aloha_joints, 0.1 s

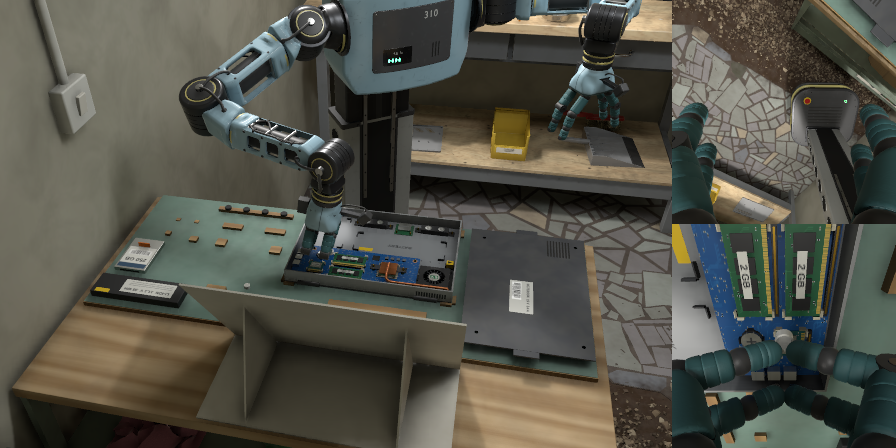R joints 45 69 -56 112 70 -94 73, 414 -340 65, -8 -12 -99, 83 -56 0, 2, tips 19 -9 109, 19 9 109, -19 7 109, -19 -7 109. L joints 96 71 -86 121 -84 97 -39, 415 268 219, 0 0 -100, 0 -100 0, 112, tips 19 66 131, 19 -66 131, -19 -66 131, -19 66 131. Torso joints 738. Base. Camera 1407 -665 925, -75 27 -60, 36 93 -3
[1.681, 1.232, -1.505, 2.117, -1.464, 1.691, -0.678, 1.00, 0.019, 0.066, 0.131, 0.019, -0.066, 0.131, -0.019, -0.066, 0.131, -0.019, 0.066, 0.131, 0.777, 1.206, -0.982, 1.960, 1.219, -1.646, 1.282, 0.02, 0.019, -0.009, 0.109, 0.019, 0.009, 0.109, -0.019, 0.007, 0.109, -0.019, -0.007, 0.109, 0.738, 0.000, 0.000, 0.000]

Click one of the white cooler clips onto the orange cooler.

[1.682, 1.233, -1.504, 2.117, -1.462, 1.692, -0.679, 1.00, 0.019, 0.066, 0.131, 0.019, -0.066, 0.131, -0.019, -0.066, 0.131, -0.019, 0.066, 0.131, 0.866, 0.960, -1.027, 1.845, 1.146, -1.744, 1.362, 0.00, 0.019, -0.008, 0.108, 0.019, 0.008, 0.109, -0.019, 0.007, 0.108, -0.019, -0.007, 0.108, 0.738, 0.000, 0.000, 0.000]
